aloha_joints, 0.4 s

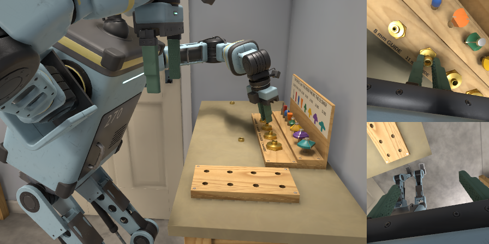R joints 152 59 -80 119 -54 114 -111, 349 -275 301, 1 -1 -100, 0 -100 1, 110. L joints 123 45 -95 107 77 -90 98, 542 250 60, 21 17 -96, 60 -80 -1, 17. Torso joints 386. Base. Camera 509 -751 396, -25 91 -33, 97 25 -4
[2.141, 0.793, -1.658, 1.860, 1.339, -1.571, 1.718, 0.15, 2.656, 1.032, -1.397, 2.079, -0.941, 1.981, -1.934, 1.00, 0.386, 0.000, 0.000, 0.000]

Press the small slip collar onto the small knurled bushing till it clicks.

[2.129, 0.796, -1.676, 1.863, 1.319, -1.543, 1.726, 0.00, 2.653, 1.032, -1.399, 2.080, -0.943, 1.980, -1.935, 1.00, 0.387, 0.000, 0.000, 0.000]
